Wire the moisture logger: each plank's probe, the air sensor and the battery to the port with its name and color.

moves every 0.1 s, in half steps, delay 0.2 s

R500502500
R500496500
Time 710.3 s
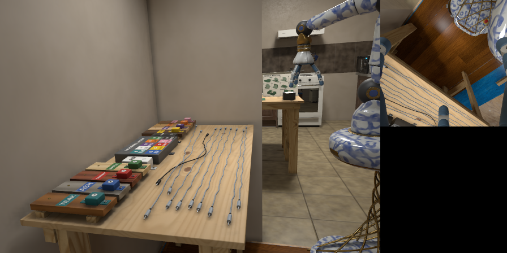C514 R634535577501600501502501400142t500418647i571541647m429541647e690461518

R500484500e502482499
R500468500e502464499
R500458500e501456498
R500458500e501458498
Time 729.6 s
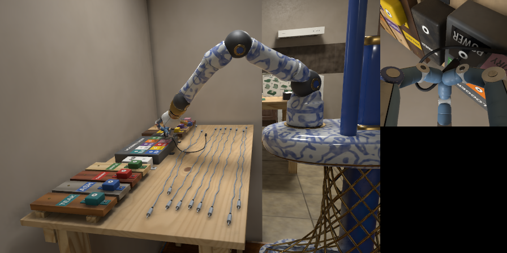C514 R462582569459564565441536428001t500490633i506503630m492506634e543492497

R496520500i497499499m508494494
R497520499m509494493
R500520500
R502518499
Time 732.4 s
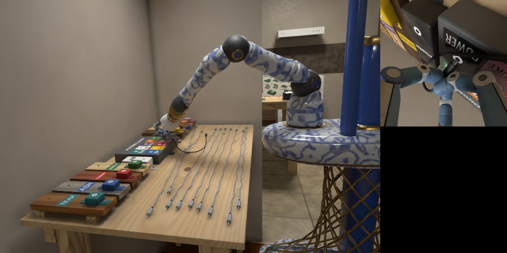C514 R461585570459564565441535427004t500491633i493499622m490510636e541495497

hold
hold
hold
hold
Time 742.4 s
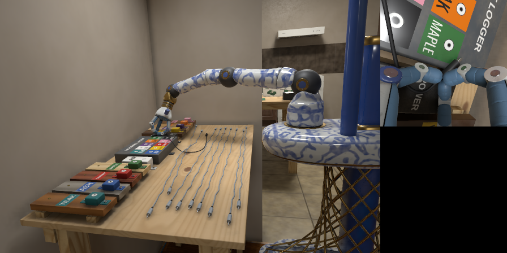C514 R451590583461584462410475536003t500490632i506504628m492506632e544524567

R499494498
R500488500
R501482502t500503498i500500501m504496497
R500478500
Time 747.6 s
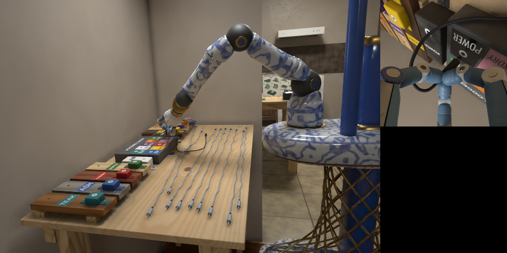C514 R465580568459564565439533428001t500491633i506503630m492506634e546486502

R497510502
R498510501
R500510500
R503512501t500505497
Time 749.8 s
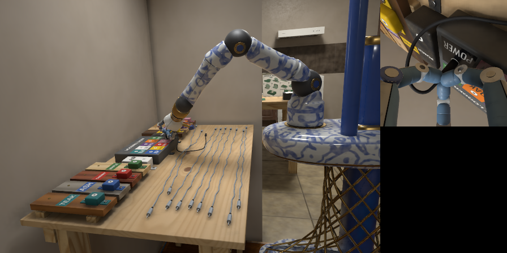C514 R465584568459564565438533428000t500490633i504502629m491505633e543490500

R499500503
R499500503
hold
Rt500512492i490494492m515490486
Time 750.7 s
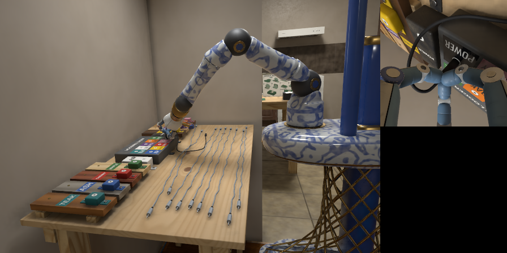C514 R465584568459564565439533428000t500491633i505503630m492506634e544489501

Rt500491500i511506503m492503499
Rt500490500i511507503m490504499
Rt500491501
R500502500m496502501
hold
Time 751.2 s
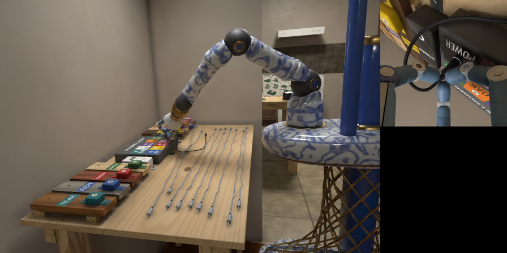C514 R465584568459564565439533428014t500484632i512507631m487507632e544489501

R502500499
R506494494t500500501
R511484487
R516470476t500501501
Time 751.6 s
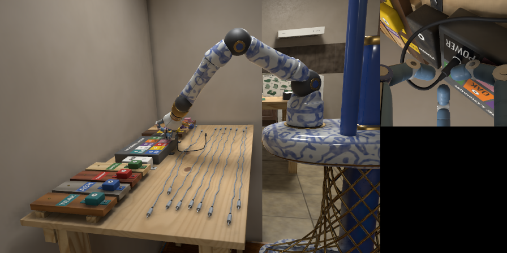C514 R465583568459564565439533428023t500480632i516510632m483510633e544489501

R520456467t500498500i503502500m498502500
R527442459t500497500m497502500
R533432454
R538430459500500496500
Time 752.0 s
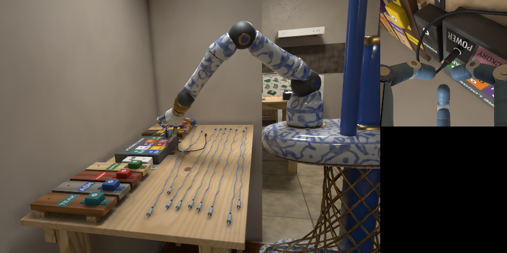C514 R468576563459564565439533428024t500480633i517510632m483510633e549482499

R543438474499500491500
R551468507497500483500i501500500
R559500540496498477500
R562526565494496471500
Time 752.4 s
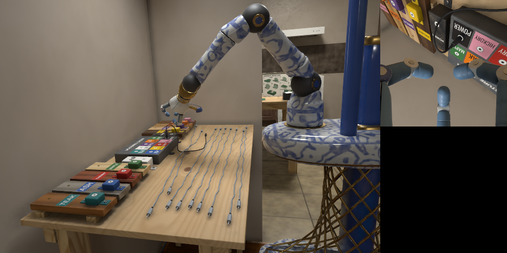C514 R476561555460565564440534428030t500477633i519511632m480512633e561469501

R566540579494496466500
R567546586493496465500
R567546586494498466500
R565546582494498466500
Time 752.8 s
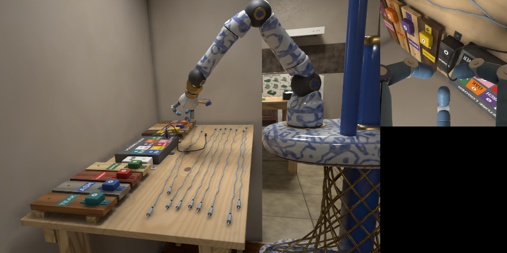C514 R491566569476576560452545425030t500477633i520511632m480512633e563465515

R560548578495496468500
R553548569495496473500
R546548558496498477500
R540548551495498480500
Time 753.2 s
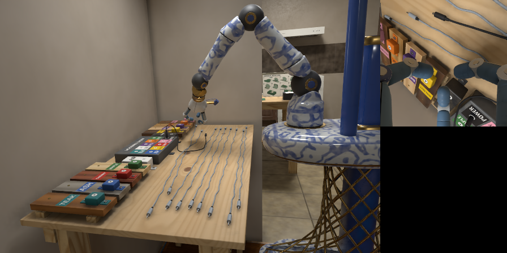C514 R504575585492582557464551422030t500477633i520511632m480512633e560467524

R536548544496498481500
R531548540497498483500
R529548536498498485500
R523540531499498487500
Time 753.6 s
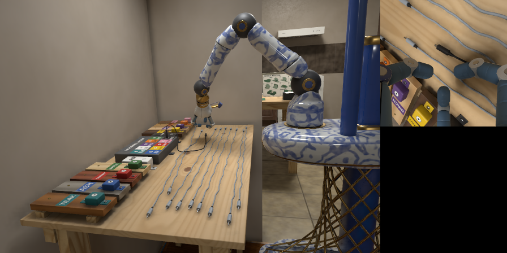C514 R514585597504584554473553420030t500477633i520511632m480512633e555473533

R517528520499498491500
R509516511500500496500
hold
R500502500
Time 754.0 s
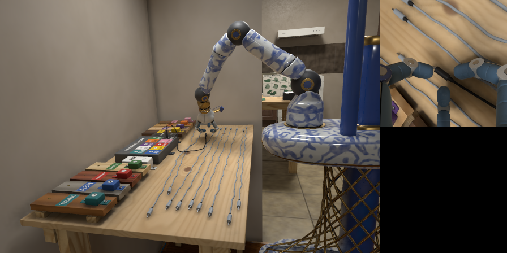C514 R520594604512584553480555419030t500477633i520511632m480512633e551479539

hold
hold
hold
R490512503499494498500t500502500i499499500m501499500
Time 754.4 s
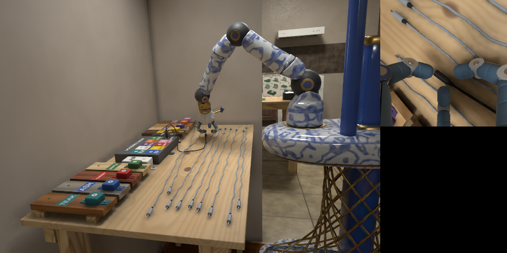C514 R520594604513584553480555419030t500477633i520511632m480512633e551479539

R480520505498486497500t500508496i491495495m509495495
R478526506500484496500t500503500i498499500m502499500
R481524507501486497500t500504498i494497497m506496497
R484522505500490500500t500512493i485491490m515491489
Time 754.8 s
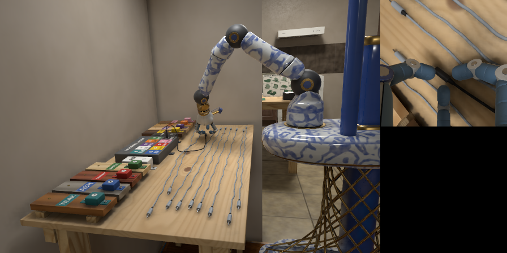C514 R517597605511584553487554417021t500481631i516509630m484509631e550481540

R490520503500494500500t500501499i497499499m503498499
R497518502500496500500t500496503i505503504m495503504
R500516500
R500514500i509507508m493505505
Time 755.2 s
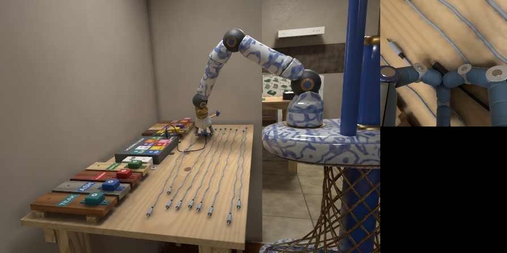C514 R514601606508584554493555417005t500487629i508504626m492504626e547485541

Ri509508508m494505504
Ri508508506m493506504
Ri508508505m492507505
Ri507508505m491508505
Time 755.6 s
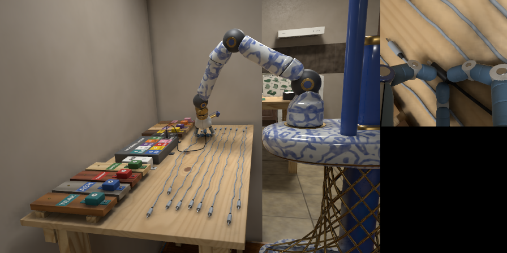C514 R514601606507584554493554416016t500481633i514506631m488506630e547485541

Ri507508504m491508505
Ri507508504m491508505
Rt500501500i505507504m493507505
Rt500506500i497501502m501501503
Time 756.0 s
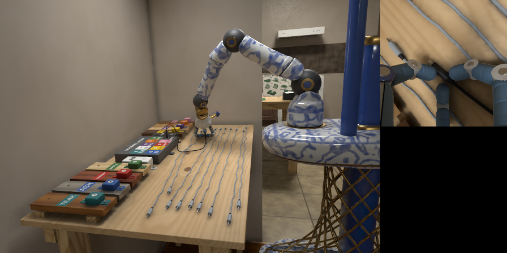C514 R514601606507584554493554416020t500481633i516508632m485507631e547485542

Ri496499501m503500502
Rt500505500i495499500m504500501
Rt500499500i493499499m505500500
Ri493499499m506499500
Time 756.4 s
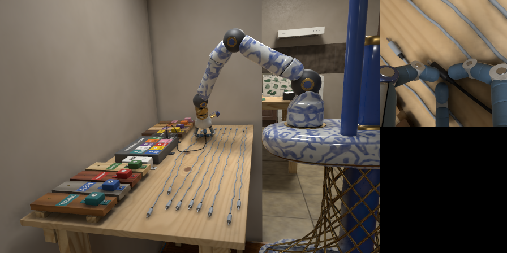C514 R514601605507584553493554416015t500486632i516506634m485506633e547485542

Ri494499499m505499500
Ri498502499m505500500
Ri497502499m501502500
Rt500502499i494500497m504500498
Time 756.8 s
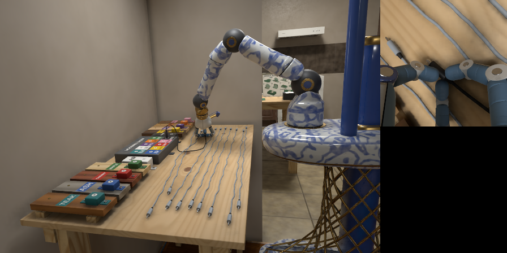C514 R514601605507584554493554416010t500484632i513504634m490503633e547485541

R502512503t500503499i492499497m505499497
Ri492499496
hold
R502508503
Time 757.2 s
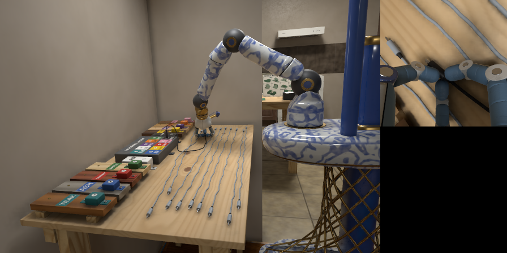C514 R514601605507584554493554416009t500485631i512503633m490503632e547485541

R502502503
R502496503
R501488502t500502500i494498497m506499497
R500480500t500501500i495499498m505499497
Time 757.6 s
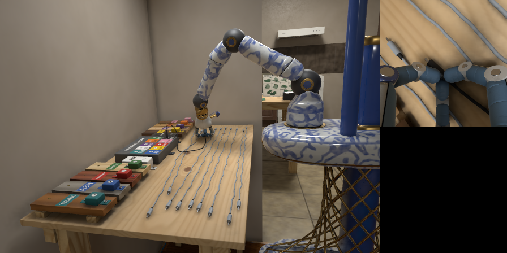C514 R514601606508584554493554416006t500487631i510504632m491503632e547485541

R500476500t500501500
R500470500t500501500i495498497m506499497
R502466499
R500474500
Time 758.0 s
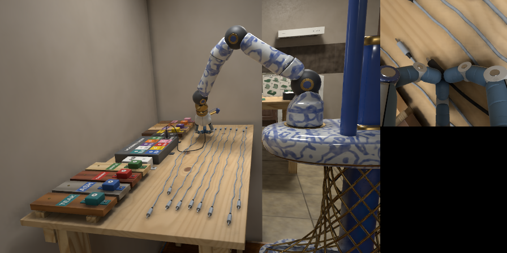C514 R514596606508584554493555416005t500488631i509504632m491503633e549482541

R500490500t500501500i494498497
hold
Rm506498496
hold
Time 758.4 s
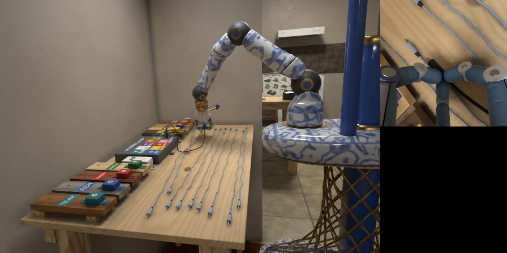C514 R514591606508584554493554416005t500489630i509504633m491503633e552478541

hold
hold
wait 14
R495492499490504503500
R486478497480508510500
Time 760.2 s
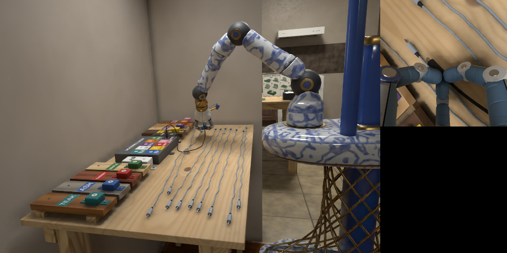C514 R514591606508584554493555416004t500489630i509504633m491503633e552478541

R477464497470514516500t500501500i494498496m507498496
R471456494460516519500i493498496
R467452492457518521500t500502500i492497495m508497495
R465454493457518521500
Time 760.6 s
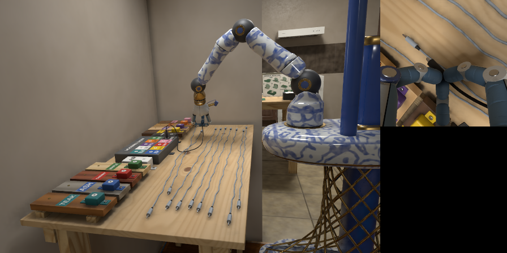C514 R510585604504592539482539410004t500489630i509504633m491503633e558475548

R460458491455518522500t500502500
R459460490455518522500i491498495m509497495
R457464491455518522500
R456466489455518522500
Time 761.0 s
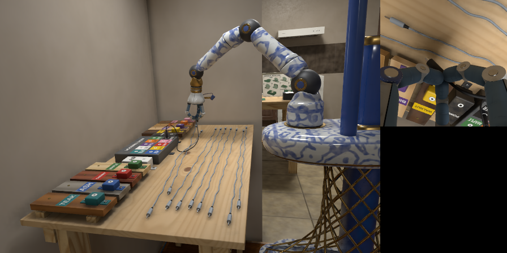C514 R502575602492599508466505406002t500491630i509503633m491502633e568474561

R456468489455518522500t500502500i491497494m510497494
R453470488455518522500
R453470488455518522500
R453472488455518522500t500502499i490497494
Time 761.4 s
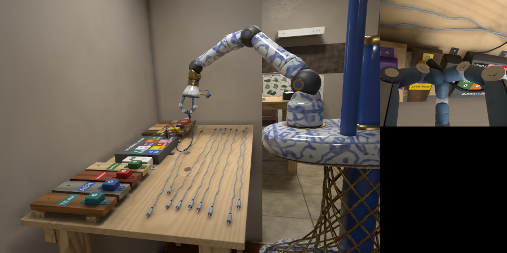C514 R492567598476595478455469416002t500491630i509502634m492502634e572480571

R455476487458516520500
R457484486460516519500
R460496484466514518500
R464510482473512514500
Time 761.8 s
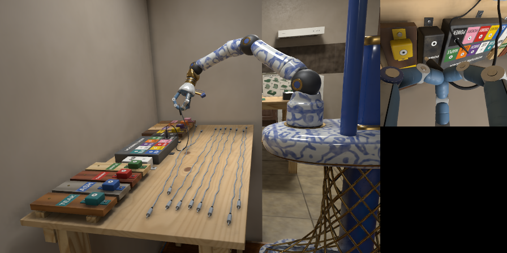C514 R482561595459579455453439436002t500492631i509502634m492502634e573489579

R469530479482508509500
R470546476490504506500
R474556476495502503500
R479558480498502501500
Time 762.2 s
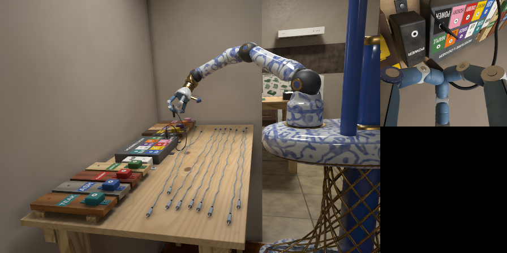C514 R474564590449566446454425452002t500492631i509502634m492502634e572497584

R486550485
R491536489
R495520496
hold
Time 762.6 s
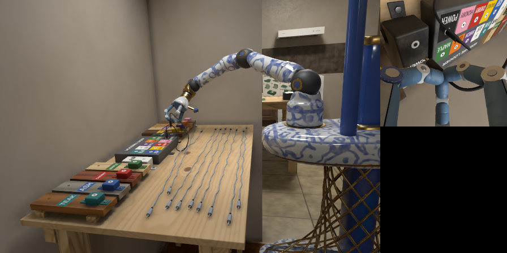C514 R469575586448565445455424453002t500492631i509502634m492502634e568504585

hold
hold
hold
R510512501498502501500
R517522501
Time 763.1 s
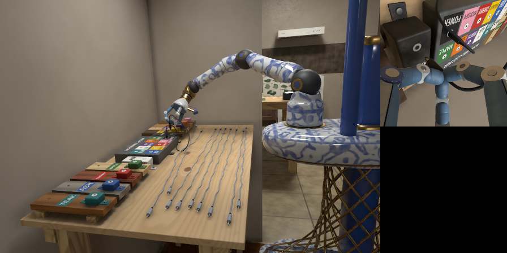C514 R469576586448565445455424453002t500492631i509502634m492502634e568505585

R510520501497500499500
R499516498
R493514497500500500500
R495512499
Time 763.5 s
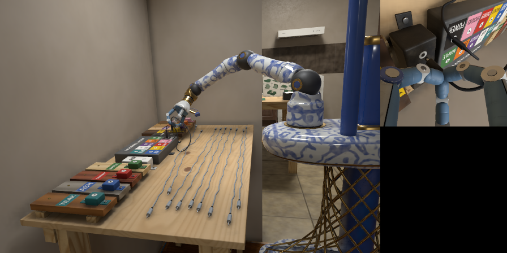C514 R471580586447564444454423455002t500492631i509502634m492502634e569506586

R496510500
R497510499
R499510498
R500508500i491498494m509497494
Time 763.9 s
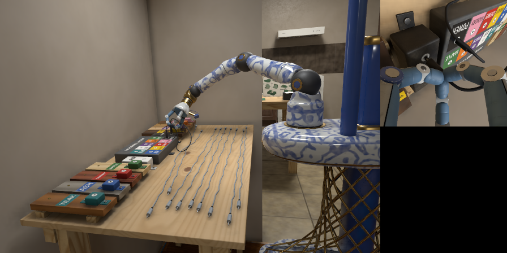C514 R470582586447564444454423455002t500492631i509502634m492502634e568508586

R501508502t500501500i492498495m509498495
Ri491498494m509497494
Rt500502499i490497494m510496494
Rm510496493
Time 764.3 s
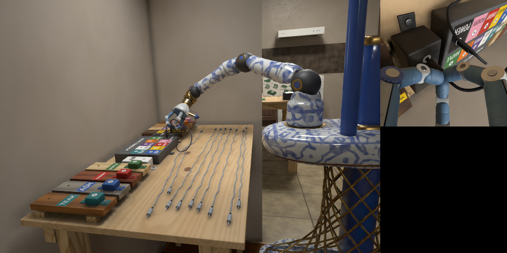C514 R470583586447564445455423455002t500492631i509503634m492503634e568508587

Rt500503498i488496492m512495492
R502508499t500507495i484493487m517492486
R502510499t500509494i481491484m519491484
R501514502m520491483
R501520502
